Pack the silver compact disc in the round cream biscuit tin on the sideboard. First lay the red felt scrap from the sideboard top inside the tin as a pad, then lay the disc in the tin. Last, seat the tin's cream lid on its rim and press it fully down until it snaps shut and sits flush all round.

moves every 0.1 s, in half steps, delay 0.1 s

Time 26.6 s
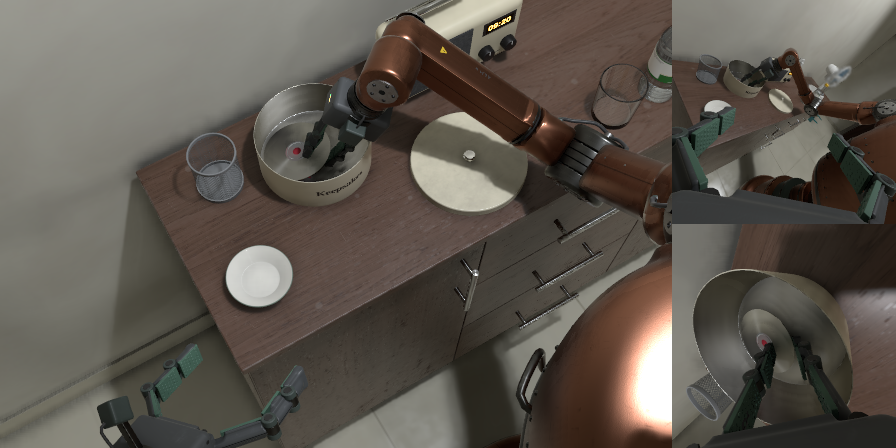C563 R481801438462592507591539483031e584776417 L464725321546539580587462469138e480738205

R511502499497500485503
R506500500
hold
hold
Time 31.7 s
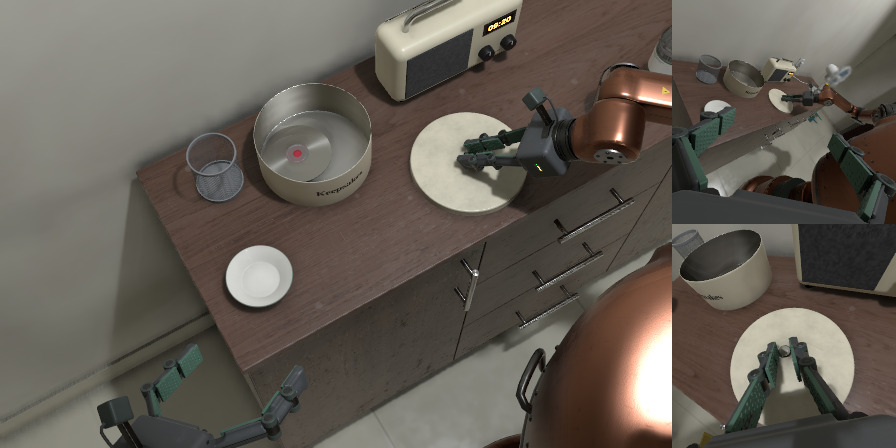C563 R544799434433568531543500590020e674746400 L464725321546539580587462469138e480738205

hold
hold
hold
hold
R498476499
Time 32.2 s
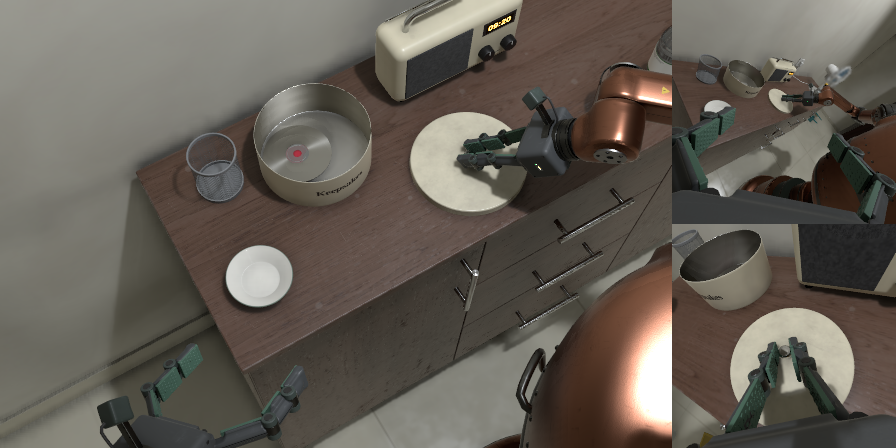C563 R544799434433568531543500591019e674746400 L464725321546539580587462469138e480738205

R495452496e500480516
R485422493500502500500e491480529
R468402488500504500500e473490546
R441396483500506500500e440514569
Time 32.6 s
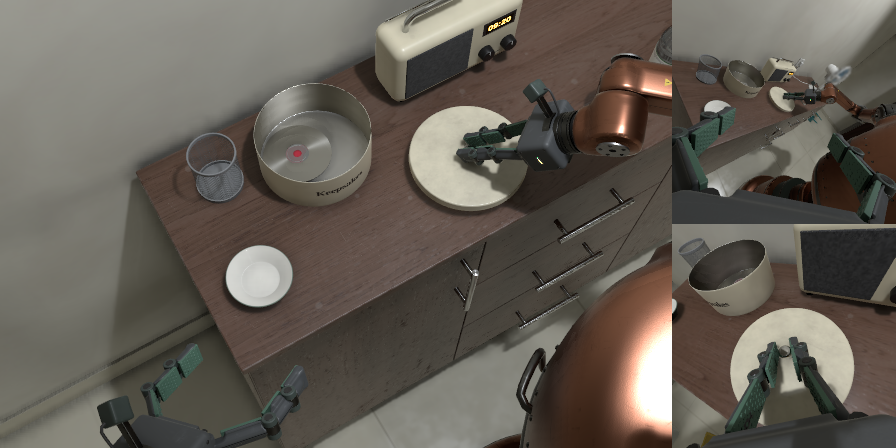C563 R543790434434568532543500590021e673744403 L464725321546539580587462469138e480738205

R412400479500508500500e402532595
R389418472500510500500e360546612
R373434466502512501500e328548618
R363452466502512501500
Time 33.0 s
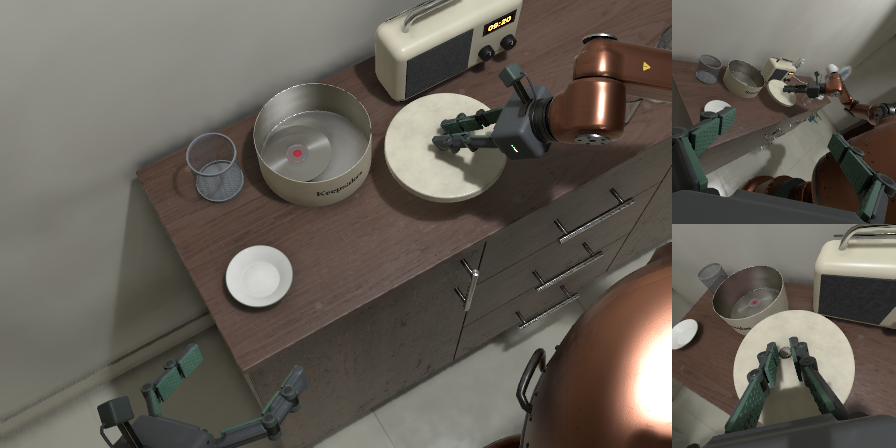C563 R528777430435568534547500588022e655750418 L464725321546539580587462469138e480738205

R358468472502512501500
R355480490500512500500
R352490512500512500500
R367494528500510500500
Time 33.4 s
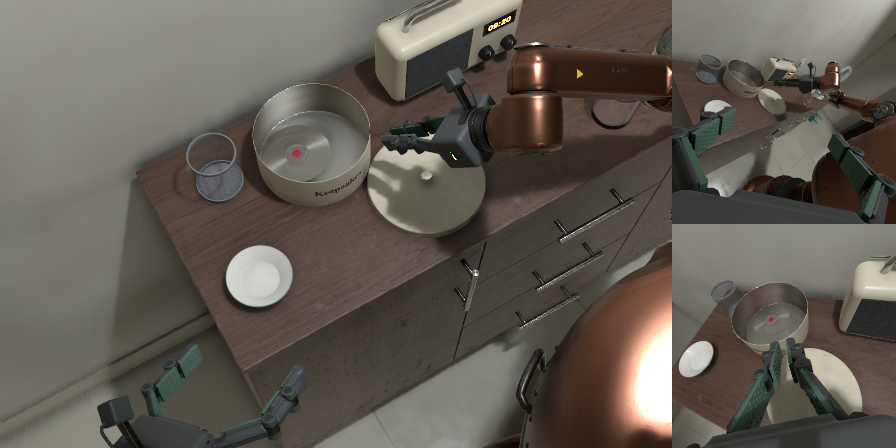C563 R506773427438568539553500585003e625756431 L464725321546539580587462469138e480738205

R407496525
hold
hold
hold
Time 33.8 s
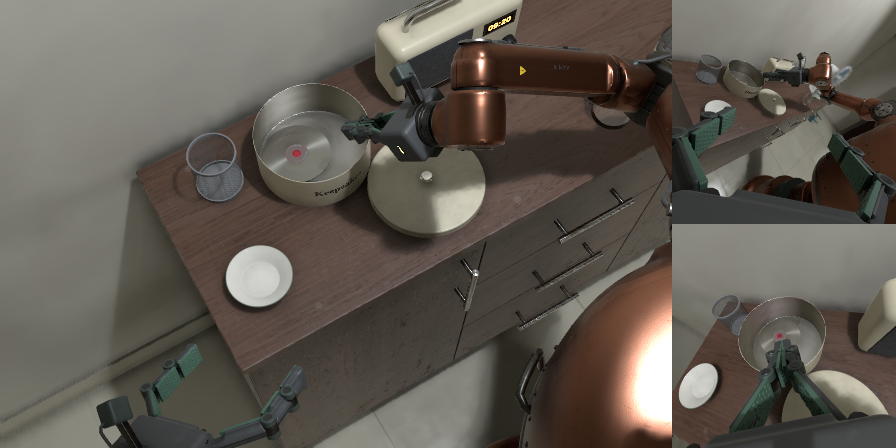C563 R494773430439568541556500583000e611758433 L464725321546539580587462469138e480738205

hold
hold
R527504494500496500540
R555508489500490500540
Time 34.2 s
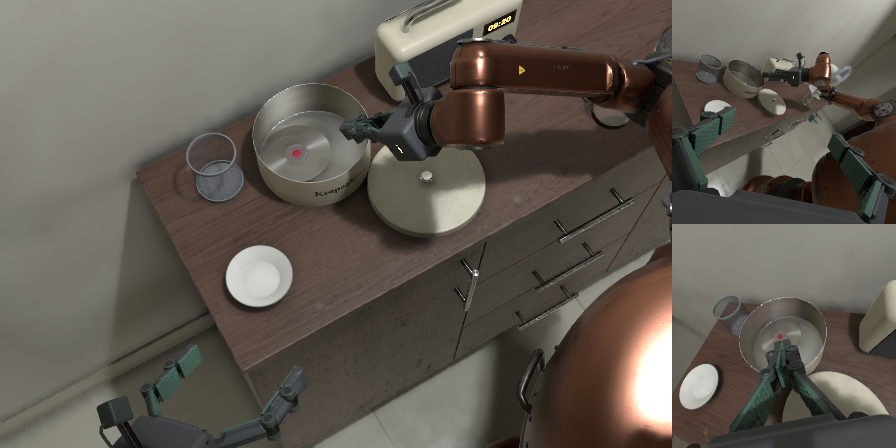C563 R495773430439568541555500583000e612758433 L464725321546539580587462469138e480738205

R587520483500484500540
R605532480502478501539
R615548478502474501500
R616562476502472501500
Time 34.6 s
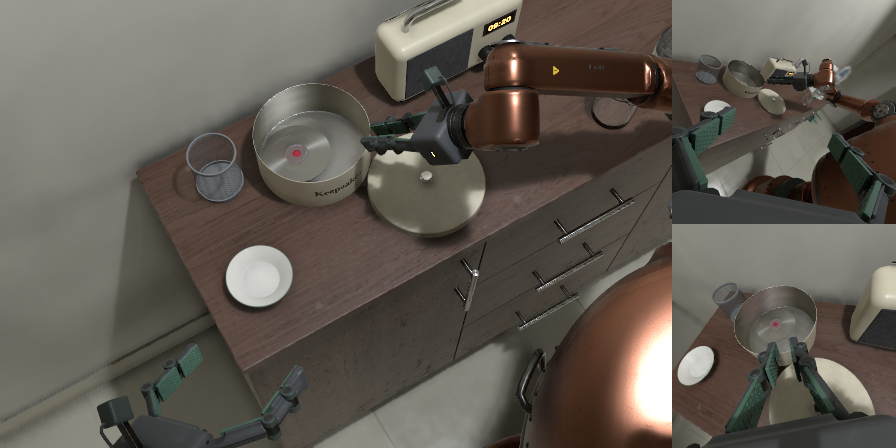C563 R509777428435567535547500588029e633754429 L464725321546539580587462469138e480738205

R605572480502474501500
R591576484499478502500
R570572487499484502500
R552562492500490500500
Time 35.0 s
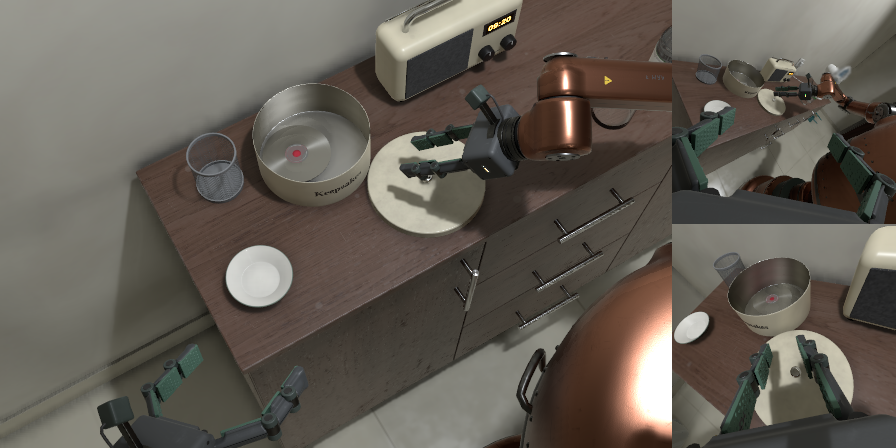C563 R523788425430567526535500594043e656749418 L464725321546539580587462469138e480738205

R532544493
hold
hold
hold
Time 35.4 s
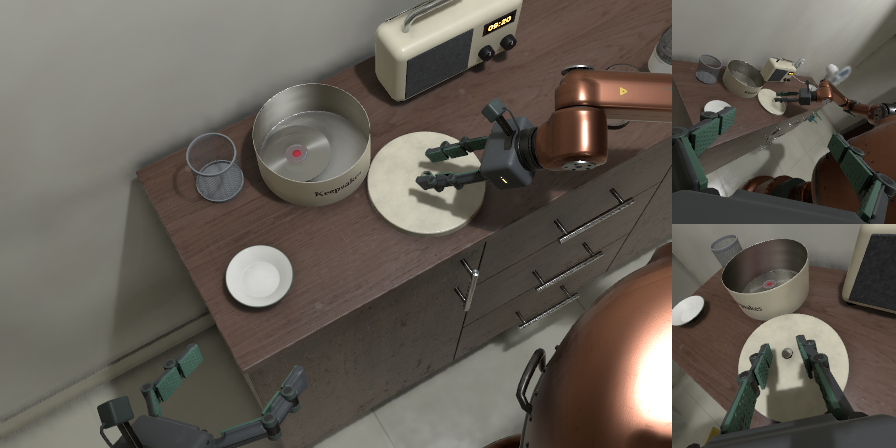C563 R527793424430567525533500594043e661748414 L464725321546539580587462469138e480738205

hold
hold
R497512500
R493524502e493510499
R493532502e493514496
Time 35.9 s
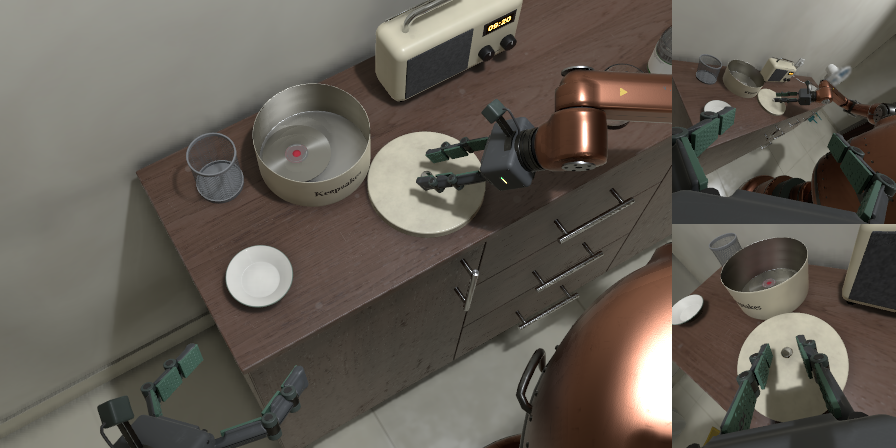C563 R527795424430567525533500594043e661749414 L464725321546539580587462469138e480738205

R493532502e493514496
R494522500e495512496
Re497506500
hold
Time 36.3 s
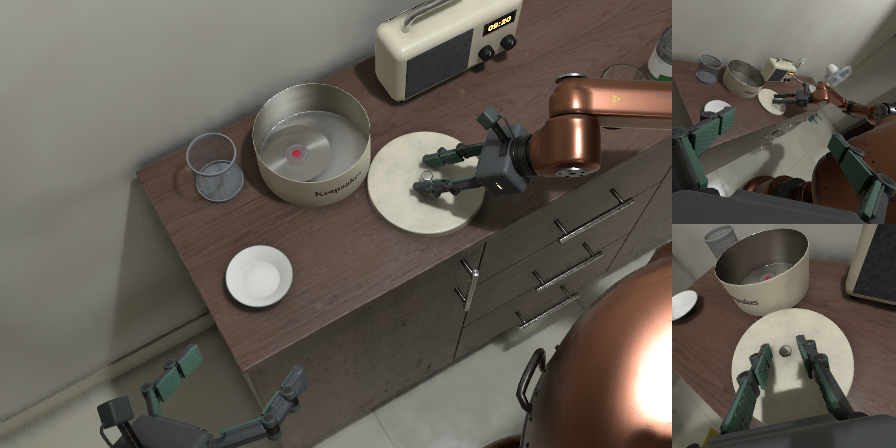C563 R526799424430567525533500594043e660751414 L464725321546539580587462469138e480738205

R500500500500502500460
R501500498500502500460
R501498498500500500460
hold
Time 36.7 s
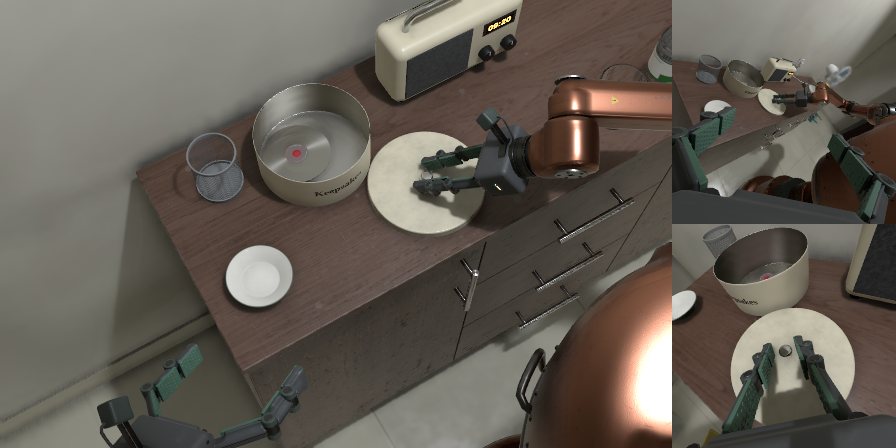C563 R526799424430567525534500594027e659751414 L464725321546539580587462469138e480738205

R500500500
hold
hold
hold
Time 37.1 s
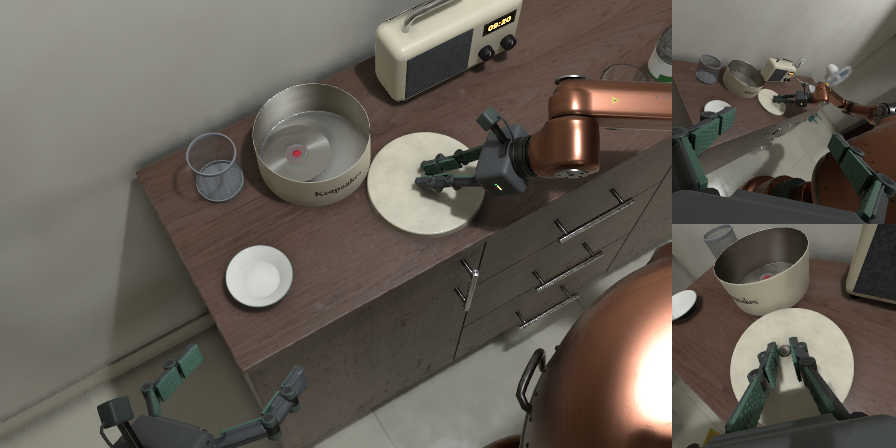C563 R526799424430567525533500594020e660751414 L464725321546539580587462469138e480738205

hold
hold
R507482498
R514462496
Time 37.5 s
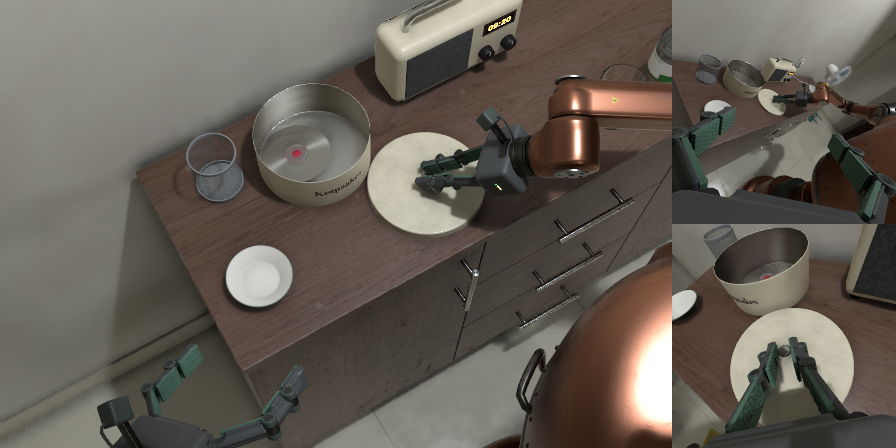C563 R526799424430567525533500594020e660751414 L464725321546539580587462469138e480738205

R520432496
R518410494e516448519
R507388498e502444531
R490378502e481446547
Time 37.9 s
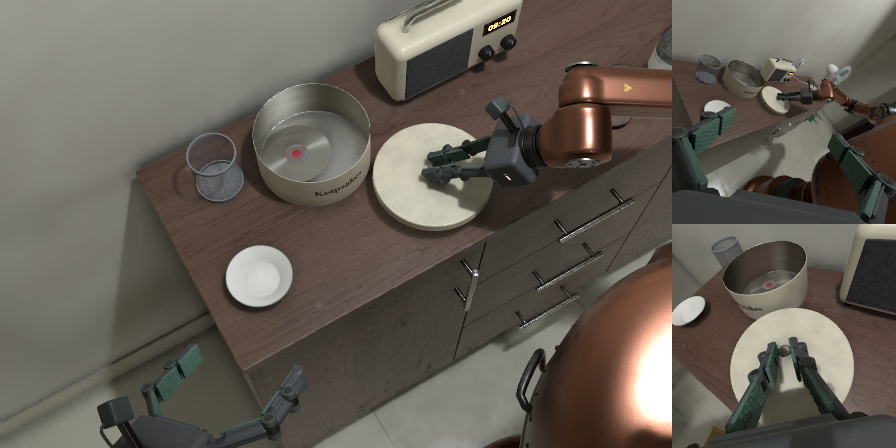C563 R529787424430567525533500594020e662744416 L464725321546539580587462469138e480738205

R456390514499502502500e444462568
R420414526
R389446536499506502500
R371472542500508500500
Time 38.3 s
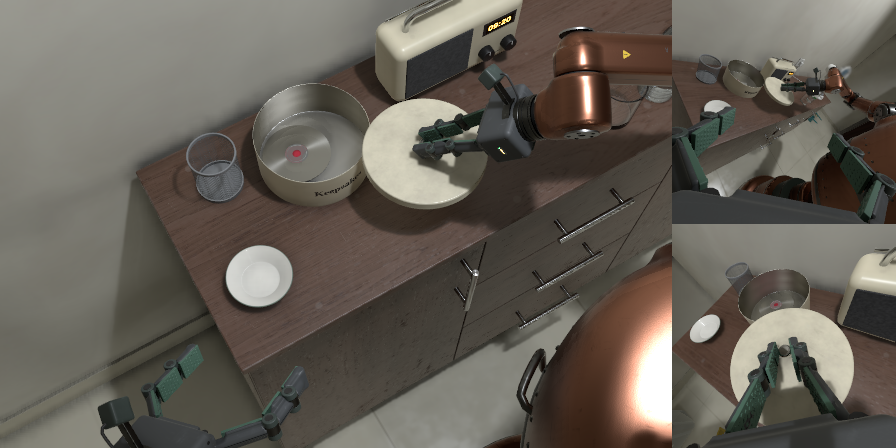C563 R520773427430567525534501594020e651739427 L464725321546539580587462469138e480738205

R365488542502510501500
R363494542502510501500
R365496542502510501500
R368498542500508500500
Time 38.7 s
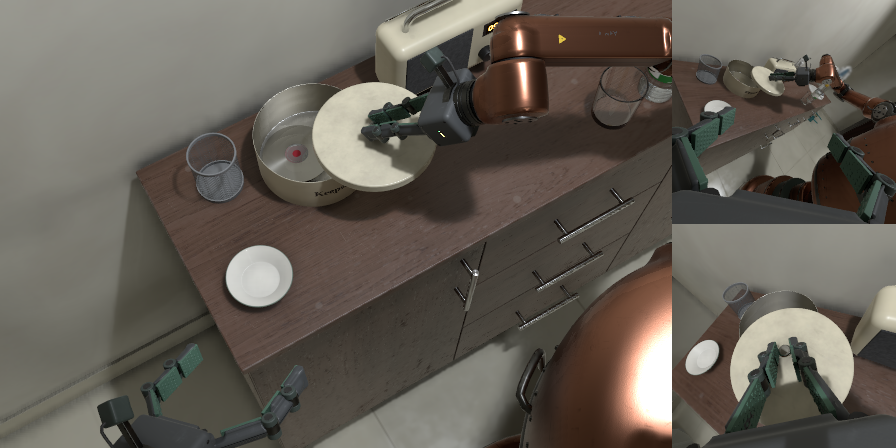C563 R499771433432567529539500592020e627742438 L464725321546539580587462469138e480738205

R379502538500508500500
R394508530
R422520523
R449530514
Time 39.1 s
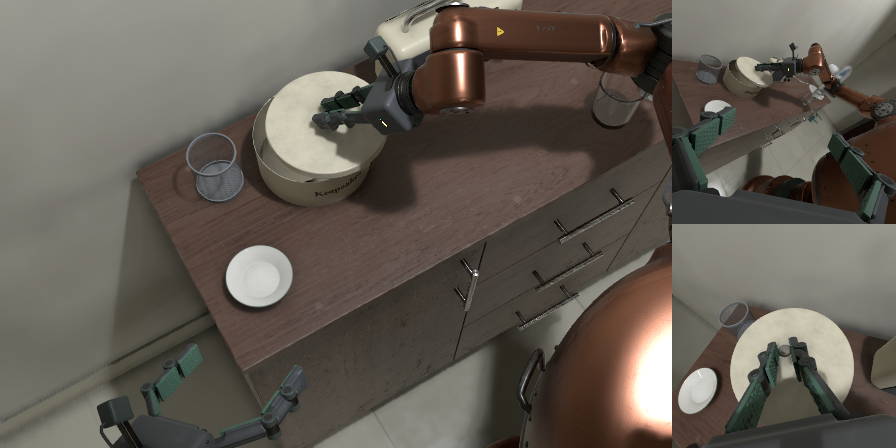C563 R482772439433568531542500591020e609746440 L464725321546539580587462469138e480738205

R472526508
hold
hold
hold
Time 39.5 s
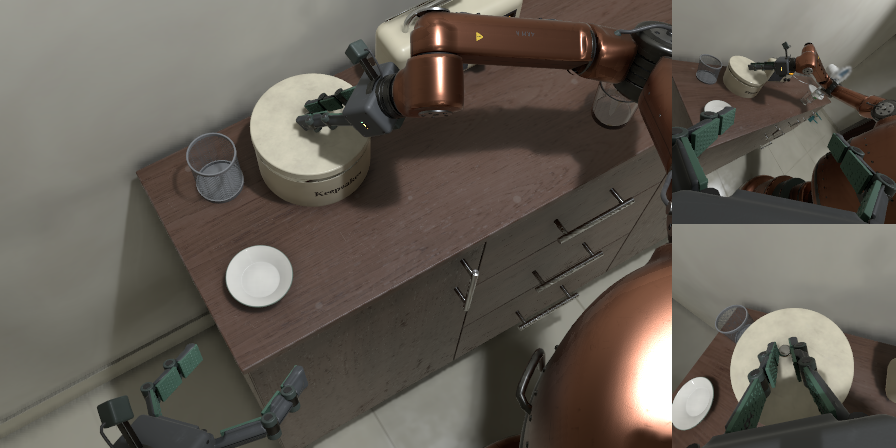C563 R478776440433567531542500591020e606748439 L464725321546539580587462469138e480738205

hold
R501508498
R501514496
R501520496
R500520497
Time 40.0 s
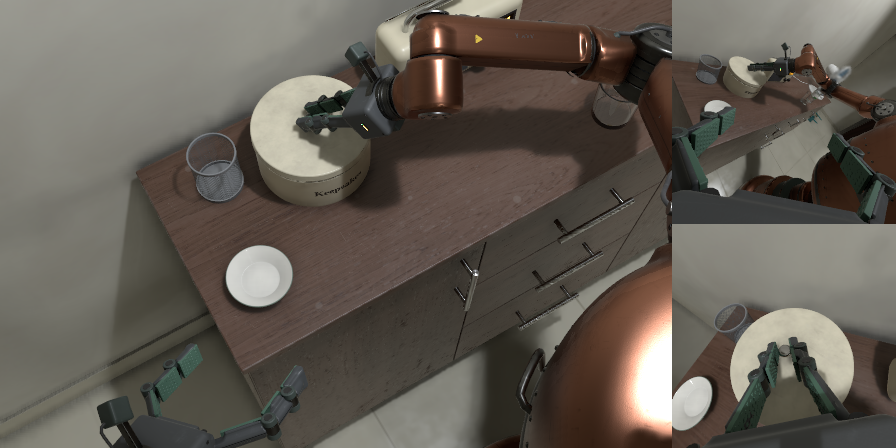C563 R478777439433567531542500591020e606749439 L464725321546539580587462469138e480738205

R501522498
R500522500
R501522498
R500520500
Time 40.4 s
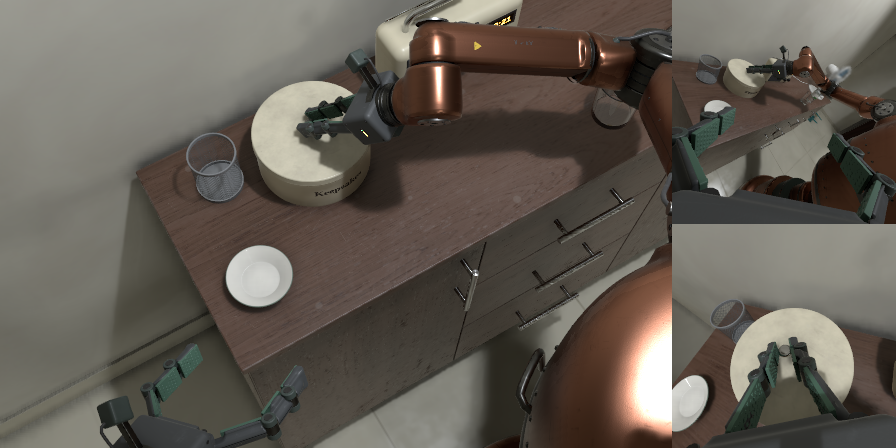C563 R478781439433567531542500591020e607751438 L464725321546539580587462469138e480738205

R501520498
R501526498
R500526500
hold
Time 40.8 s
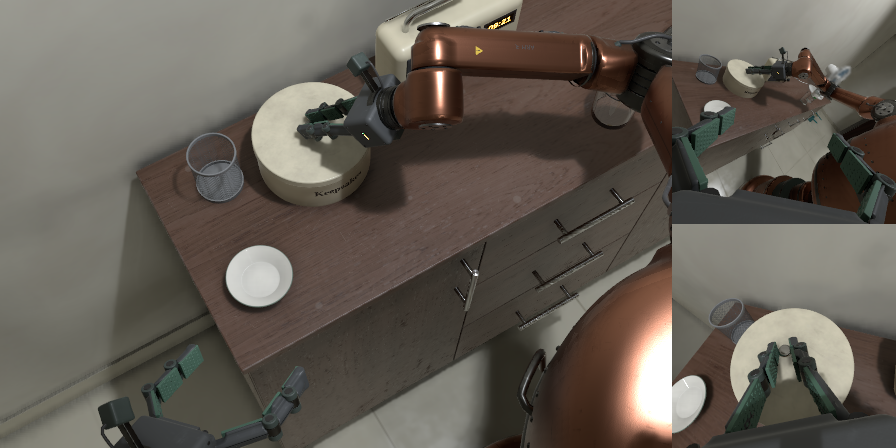C563 R478781439432566532542500591020e607751437 L465725321546539580587462469138e480738205

hold
hold
R500516500
R501510498497500497528
R501508498
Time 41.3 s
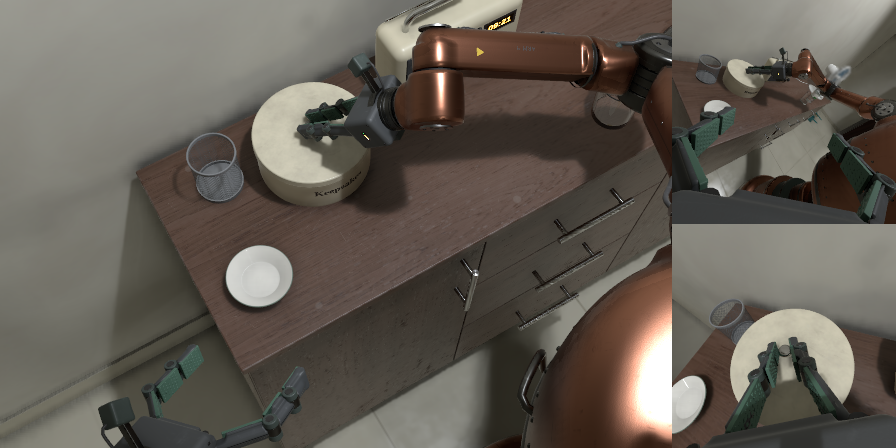C563 R478782439432566532542500591022e608752437 L464725321546539580587462469138e480738205

hold
hold
hold
R502504501
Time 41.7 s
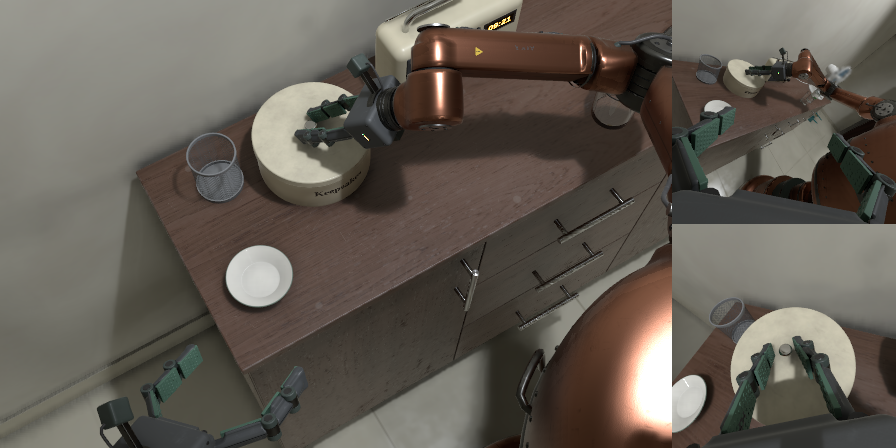C563 R478782439432566531542500591046e607752437 L464725321546539580587462469138e480738205

R503500500
R507482498500500500500
R515462495502500501500
R525434490503500503500e515464516
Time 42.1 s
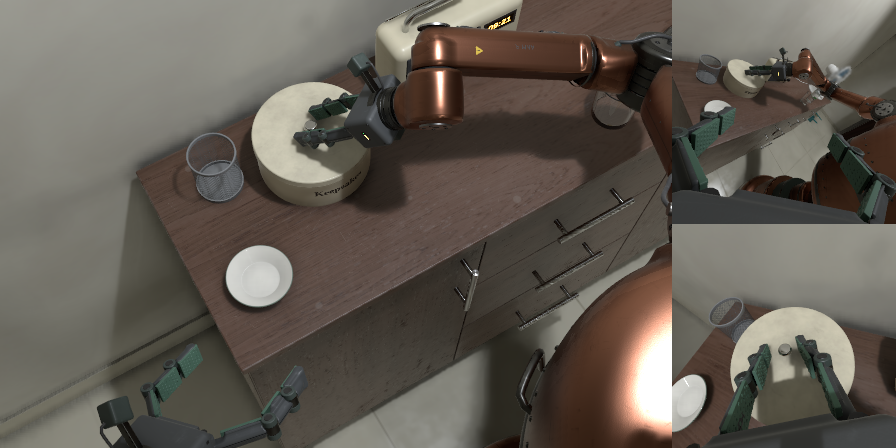C563 R479780439432566531542500591048e608751438 L464725321546539580587462469138e480738205

R536418483e523452520
R547406477
R552404474
R552410474
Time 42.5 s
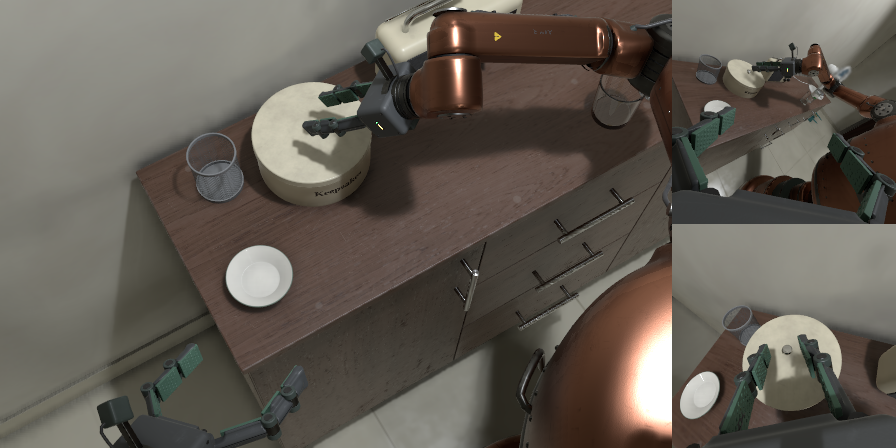C563 R485767436431565532542500591048e612743441 L464725321546539580587462469138e480738205

R547422477
R533446484
hold
hold
